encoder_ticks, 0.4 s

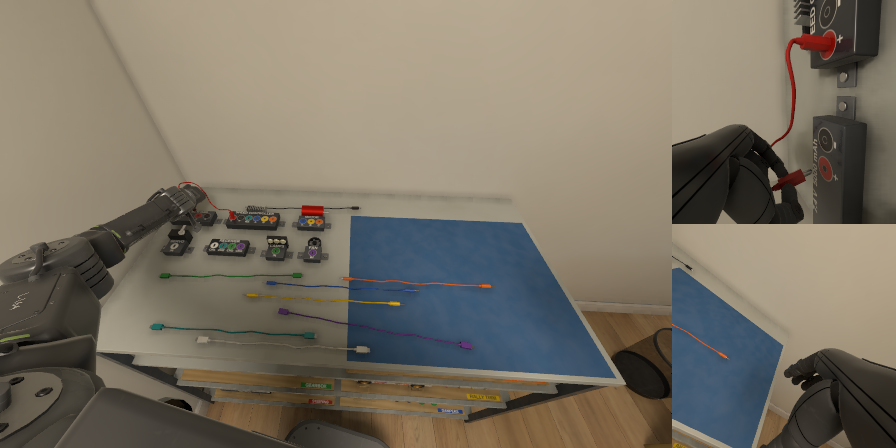R joints 116 113 -92 133 85 -78 20, 344 -418 311, 0 0 -100, 100 1 0, 81, tips 13 -10 103, 18 89 104, 3 90 105, -11 90 102, -24 88 86. L joints 51 57 -66 51 27 -26 5, 605 621 63, 12 70 -70, -99 17 0, 2, tips 15 -28 90, 16 -47 92, 5 -38 53, -9 -37 47, -18 -35 43. Torso joints 802. Base. Head 14 47. Camera 130 19 622, 66 16 -73, 23 -97 0
3367,3336,1004,3563,3017,1161,2276,81,13,-10,103,18,89,104,3,90,105,-11,90,102,-24,88,86,2624,2700,1300,2632,2358,1754,2109,2,15,-28,90,16,-47,92,5,-38,53,-9,-37,47,-18,-35,43,802,0,0,2048,2203,2582

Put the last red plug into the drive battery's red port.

3367,3336,1004,3563,3016,1162,2276,81,13,-10,103,18,89,104,3,90,105,-11,90,102,-24,88,86,2607,2689,1308,2620,2332,1766,2131,1,15,-32,88,17,-41,89,5,-38,53,-9,-37,47,-18,-36,43,802,0,0,2048,2203,2582
